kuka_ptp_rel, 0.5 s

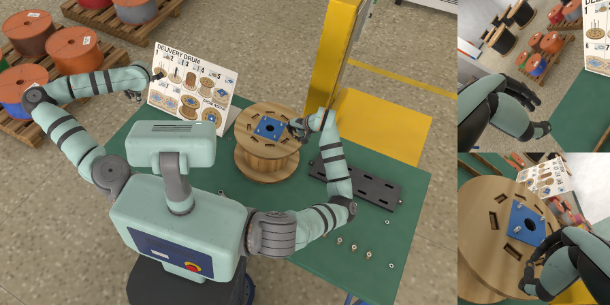R joints 44 42 -18 95 -142 102 129, 517 -196 218, -1 0 -100, 57 82 -1, 5, tips 14 26 91, 15 50 92, 5 37 58. L joints 101 93 -86 126 122 -128 161, 398 376 348, 0 0 -100, -41 -91 0, 27, tips 13 -20 104, 18 -59 105, 3 -59 105. Torso joints 346. Base. Camera -332 -259 1289, 54 21 -82, 34 -94 -1

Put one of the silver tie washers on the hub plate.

R: PTP_REL {A1 5.16, A2 -3.54, A3 -3.95, A4 -6.64, A5 -1.57, A6 -3.72, A7 3.75}
R: GRIP(1.1)
L: PTP_REL {A1 -0.09, A2 -0.01, A3 -0.02, A4 0.07, A5 -0.11, A6 0.08, A7 0.03}
L: GRIP(26.6)
